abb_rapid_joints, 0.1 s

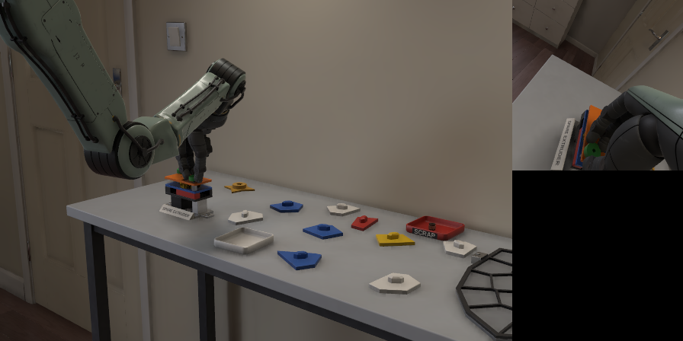R joints -11 26 86 33 -93 -57, 623 232 106, 0 0 -100, 24 97 0, 17, tips 20 36 149, 31 72 150, 8 72 150, -14 52 67. Torso joints 678. Camera -401 -961 499, 70 68 -24, 69 -72 -1
MoveAbsJ [-11.4,26.1,85.6,33.2,-93.3,-57.0], vmax, fine, tool0;
g_MoveTo 16.6;
Set_thumb [19.6,36.2,148.6];
Set_index [30.9,72.0,149.9];
Set_middle [8.5,71.8,149.8];
Set_ring [-13.8,52.1,66.9];
Set_torso [678.1];

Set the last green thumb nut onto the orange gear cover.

MoveAbsJ [-12.4,22.9,90.7,28.8,-89.1,-47.3], vmax, fine, tool0;
g_MoveTo 1.6;
Set_thumb [20.0,45.2,146.6];
Set_index [29.9,66.6,148.2];
Set_middle [8.3,69.1,148.4];
Set_ring [-13.7,52.1,66.9];
